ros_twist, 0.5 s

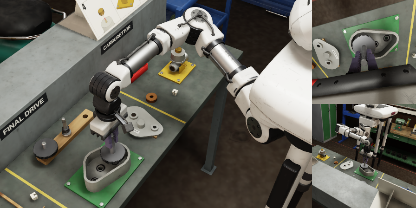R 591 267 977, 0 0 -100, -12 99 0, 17. Base. Camera 11 752 1919, 45 -53 -72, -76 -65 0

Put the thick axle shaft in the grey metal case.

twist: {linear: {x: -0.004, y: -0.004, z: -0.062}, angular: {x: 0.00, y: 0.00, z: 0.00}}
gripper: {position: 0.000}
cmd_vel: {linear: {x: 0.000, y: 0.000}, angular: {z: 0.000}}
